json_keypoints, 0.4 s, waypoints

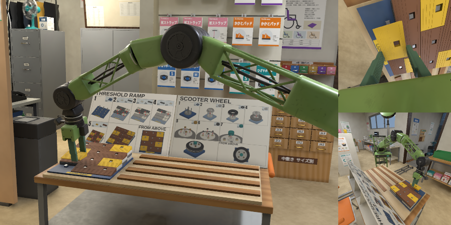R 1101 281 74, 9 -18 -98, 46 -86 21, 56. Base. Camera 48 969 478, 65 -74 -19, -75 -67 3
{"arm": {"points": [1089.6, 302.7, 191.0, 1082.9, 313.5, 65.7, 1118.3, 247.8, 81.4]}, "base": [0.0, 0.0, 0.000]}

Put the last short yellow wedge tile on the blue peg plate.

{"arm": {"points": [1120.7, 324.4, 170.5, 1117.4, 331.2, 46.2, 1148.3, 273.7, 60.1]}}
